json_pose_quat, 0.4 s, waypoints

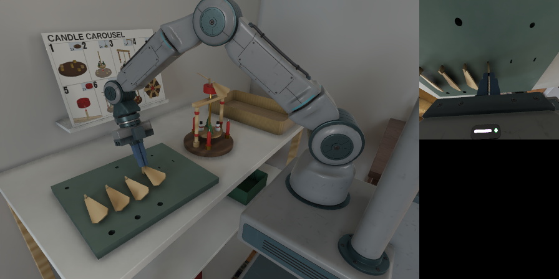R 523 223 72, -39 3 -92, -9 -100 0, 3. Base. Camera -23 599 504, 53 -70 -48, -78 -62 4
{"arm": {"position": [0.523, 0.223, 0.072], "rotation": [0.008, -0.979, 0.044, 0.199], "gripper": 0.003}, "base": [0.000, 0.000, 0.000]}

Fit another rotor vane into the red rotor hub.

{"arm": {"position": [0.557, 0.157, 0.207], "rotation": [-0.029, -0.973, -0.183, 0.140], "gripper": 0.000}}
